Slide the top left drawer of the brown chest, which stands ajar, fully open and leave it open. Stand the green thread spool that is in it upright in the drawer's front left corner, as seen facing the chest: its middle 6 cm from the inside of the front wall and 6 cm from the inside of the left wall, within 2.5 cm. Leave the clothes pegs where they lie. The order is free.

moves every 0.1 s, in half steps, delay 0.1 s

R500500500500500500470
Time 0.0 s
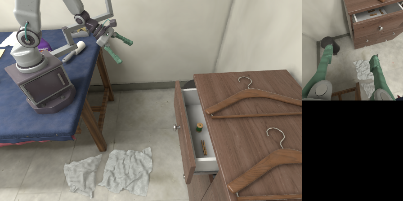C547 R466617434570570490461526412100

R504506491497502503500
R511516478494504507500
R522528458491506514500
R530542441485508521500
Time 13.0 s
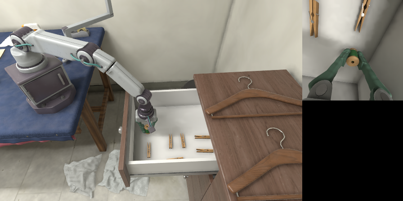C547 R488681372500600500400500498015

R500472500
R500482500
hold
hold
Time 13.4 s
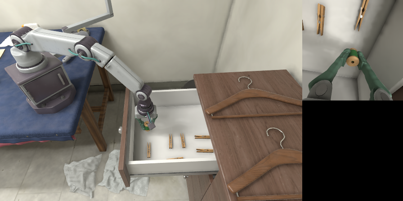C547 R488676372500600500400500498015

hold
R498500518
R497500540
R498500563
R496502579
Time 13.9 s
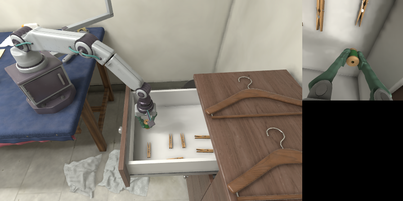C547 R487676376500600500400500498015

R493506583
R494514572
R497524549
R498532526
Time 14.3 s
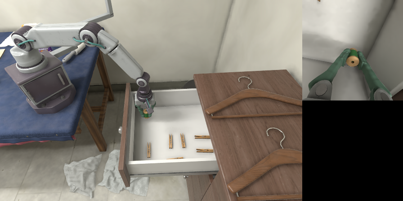C547 R486677393500600500400500498015

R500528510
R499518504
R500508500
hold
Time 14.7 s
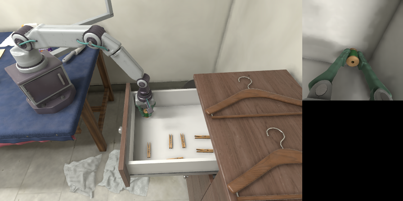C547 R486683396500600500400500498015

R500500500
hold
R500500500500500500533
hold
hold
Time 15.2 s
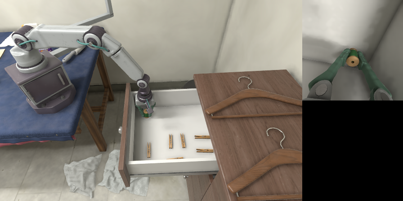C547 R486683396500600500400500498015

hold
hold
hold
R500498500
R500484500
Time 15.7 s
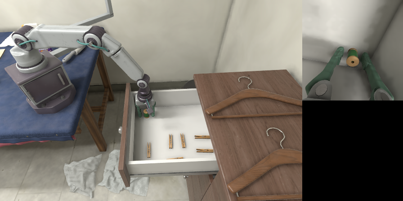C547 R486683396500600500400500498048

R500466500
R502448498500500500503
R503432497500500500503
R504418493500502502503
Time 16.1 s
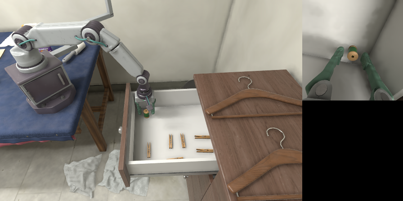C547 R486678396500600500400500498048

R507408489500502502529
R507402485500502500500
R508404483500502500500
R508414483500504500500
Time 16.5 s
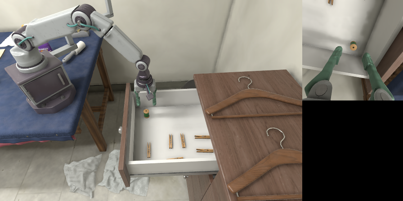C547 R487657394500600500400500499064

R507424487
R506444491500502502500
R503466495
R503484497
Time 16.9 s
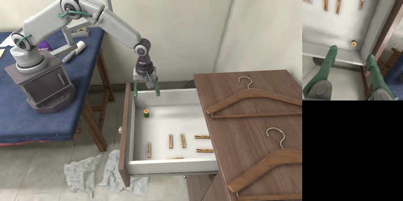C547 R489640391500600500400500501080

hold
R500500500
hold
hold
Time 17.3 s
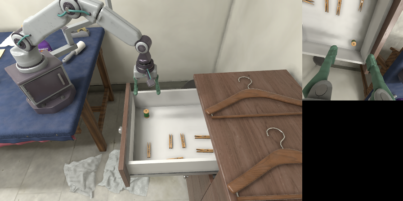C547 R489638391500600500400500501080

hold
hold
hold
hold
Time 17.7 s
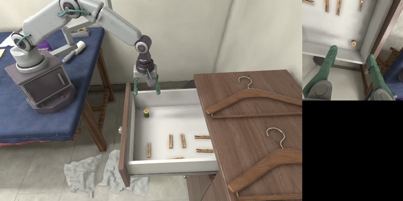C547 R489638391500600500400500501080

hold
hold
hold
hold
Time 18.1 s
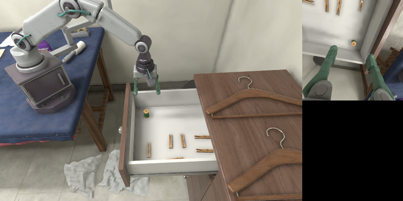C547 R489638391500600500400500501080

done
